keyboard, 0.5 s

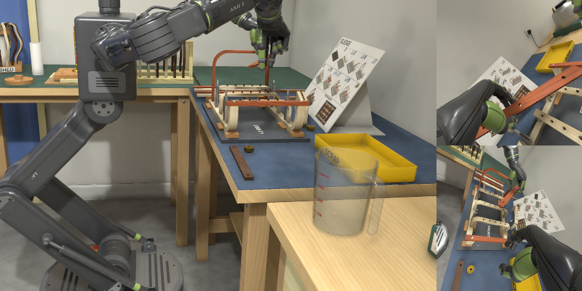R 129 183 1199, 0 100 0, 35 0 94, 36, tips 15 21 124, 24 73 125, 6 73 125, -10 40 66, -21 39 60. L 174 204 1545, 28 95 -12, -88 31 37, 21, tips 15 -28 124, 23 -64 126, 6 -64 125, -10 -43 56, -22 -42 51. Base. Camera 1264, 1 33 95, 100 -4 0

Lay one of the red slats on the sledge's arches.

L> a4 f67 s20 q29 l5 x15
